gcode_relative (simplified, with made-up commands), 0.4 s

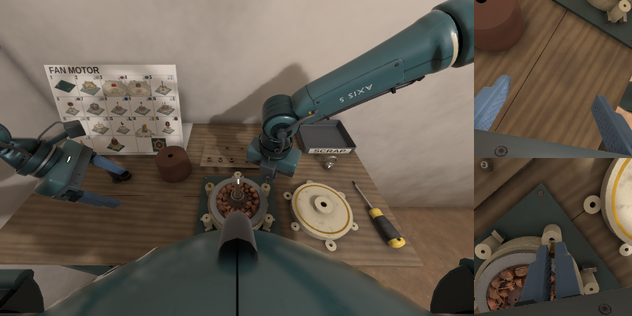R 382 -85 98, 9 -5 -99, -44 -90 1, 6. L 335 290 132, 14 -49 -86, -95 -30 2, 88. Base. Head 0 49. Camera 108 0 489, 66 0 -75, 0 -100 0

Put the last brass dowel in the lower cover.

T1 G91 G1 X-0.1 Y1.3 Z-9.2 A0.0 B0.0 C0.0 S0.3
